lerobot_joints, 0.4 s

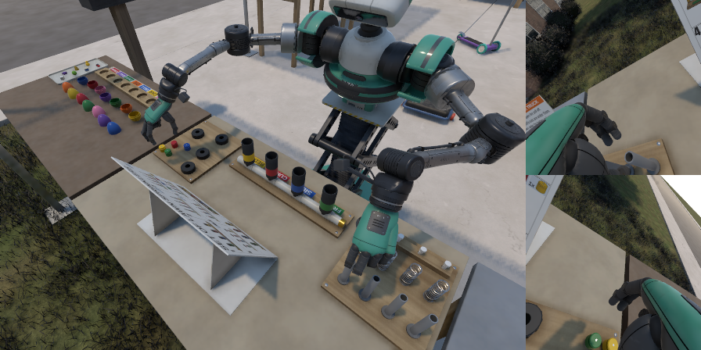R joints 103 55 -91 68 -108 57 -149, 690 -412 105, 0 -2 -100, 97 -22 0, 68, tips 15 6 124, 24 88 126, 6 89 125, -10 40 66, -21 39 60. L joints 91 53 -67 82 56 -76 43, 670 335 145, 0 1 -100, -96 -28 0, 34, tips 15 -22 124, 24 -72 125, 6 -71 125, -10 -40 66, -21 -39 59. Torso joints 180. Base. Camera 991 375 699, -48 -48 -73, -67 74 -3
{"right_j1.pos": 102.7, "right_j2.pos": 55.4, "right_j3.pos": -91.1, "right_j4.pos": 68.4, "right_j5.pos": -108.5, "right_j6.pos": 57.2, "right_j7.pos": -148.8, "right_grip.pos": 71, "right_thumb_x.pos": 15.1, "right_thumb_y.pos": 5.8, "right_thumb_z.pos": 124.4, "right_index_x.pos": 23.8, "right_index_y.pos": 88.4, "right_index_z.pos": 125.6, "right_middle_x.pos": 6.2, "right_middle_y.pos": 88.8, "right_middle_z.pos": 125.3, "right_ring_x.pos": -10.1, "right_ring_y.pos": 40.4, "right_ring_z.pos": 66.4, "right_little_x.pos": -21.0, "right_little_y.pos": 39.4, "right_little_z.pos": 59.7, "left_j1.pos": 90.9, "left_j2.pos": 52.8, "left_j3.pos": -67.2, "left_j4.pos": 81.8, "left_j5.pos": 56.1, "left_j6.pos": -75.5, "left_j7.pos": 43.0, "left_grip.pos": 35, "left_thumb_x.pos": 15.0, "left_thumb_y.pos": -22.4, "left_thumb_z.pos": 124.4, "left_index_x.pos": 23.8, "left_index_y.pos": -71.6, "left_index_z.pos": 125.4, "left_middle_x.pos": 6.0, "left_middle_y.pos": -71.1, "left_middle_z.pos": 125.3, "left_ring_x.pos": -10.0, "left_ring_y.pos": -40.3, "left_ring_z.pos": 66.1, "left_little_x.pos": -21.3, "left_little_y.pos": -39.0, "left_little_z.pos": 59.5, "t1.pos": 179.9, "forward.pos": 0.0, "left.pos": 0.0, "turn_left.pos": 0.0}

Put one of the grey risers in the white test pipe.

{"right_j1.pos": 102.7, "right_j2.pos": 55.5, "right_j3.pos": -91.1, "right_j4.pos": 68.5, "right_j5.pos": -108.5, "right_j6.pos": 57.3, "right_j7.pos": -148.8, "right_grip.pos": 71, "right_thumb_x.pos": 15.2, "right_thumb_y.pos": 5.5, "right_thumb_z.pos": 124.4, "right_index_x.pos": 23.8, "right_index_y.pos": 88.6, "right_index_z.pos": 125.6, "right_middle_x.pos": 6.0, "right_middle_y.pos": 89.3, "right_middle_z.pos": 125.3, "right_ring_x.pos": -10.2, "right_ring_y.pos": 40.7, "right_ring_z.pos": 66.0, "right_little_x.pos": -21.5, "right_little_y.pos": 39.4, "right_little_z.pos": 59.0, "left_j1.pos": 87.8, "left_j2.pos": 53.1, "left_j3.pos": -67.8, "left_j4.pos": 82.5, "left_j5.pos": 54.7, "left_j6.pos": -72.5, "left_j7.pos": 44.2, "left_grip.pos": 24, "left_thumb_x.pos": 15.0, "left_thumb_y.pos": -27.4, "left_thumb_z.pos": 124.4, "left_index_x.pos": 23.8, "left_index_y.pos": -65.6, "left_index_z.pos": 125.4, "left_middle_x.pos": 5.9, "left_middle_y.pos": -65.2, "left_middle_z.pos": 125.4, "left_ring_x.pos": -10.1, "left_ring_y.pos": -40.4, "left_ring_z.pos": 66.2, "left_little_x.pos": -20.6, "left_little_y.pos": -39.1, "left_little_z.pos": 59.9, "t1.pos": 179.9, "forward.pos": 0.0, "left.pos": -0.1, "turn_left.pos": 0.0}
